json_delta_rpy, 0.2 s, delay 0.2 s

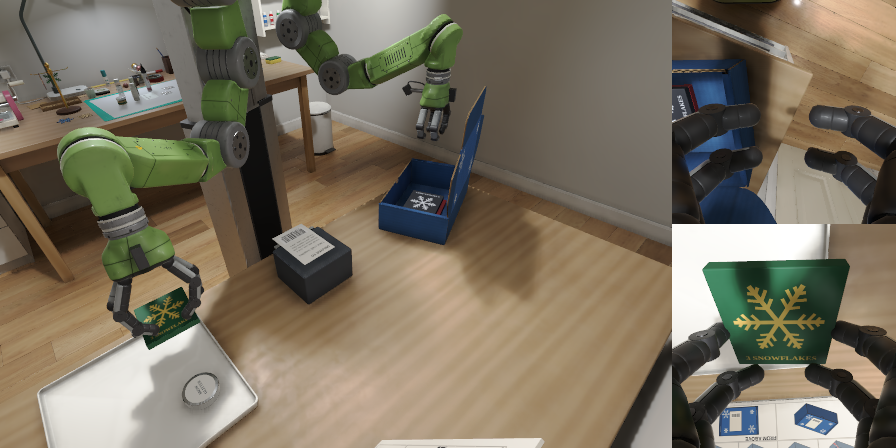R 234 -591 105, 30 -16 -94, 46 89 0, 76, tips 18 -49 147, 18 43 143, -18 25 140, -18 -25 140. L 435 179 123, 1 0 -100, 3 100 0, 33, tips 19 24 130, 18 -24 130, -18 -24 130, -18 24 130. Base. Camera 666 -798 554, -40 70 -59, 89 46 -6

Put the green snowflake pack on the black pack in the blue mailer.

{"right": {"position": {"x": 37.0, "y": 29.2, "z": 0.8}, "rotation": {"roll": -0.1, "pitch": -0.3, "yaw": 2.4}, "grip": 0.48}}
